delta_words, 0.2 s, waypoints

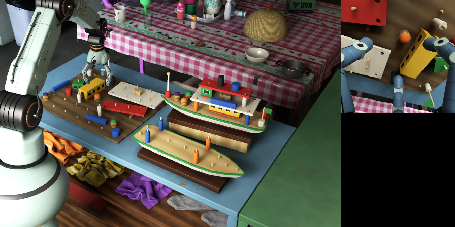R -286 1004 1687, 0 100 0, -78 0 62, 85, tips 0 -51 147, 44 25 147, -44 25 147. Base. Camera 1124, 1 57 82, 100 -3 0

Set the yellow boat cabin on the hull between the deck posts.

R left 56 down 37 away 59 ccw 5 open 1t500500500i500500500m500500500 B499500500
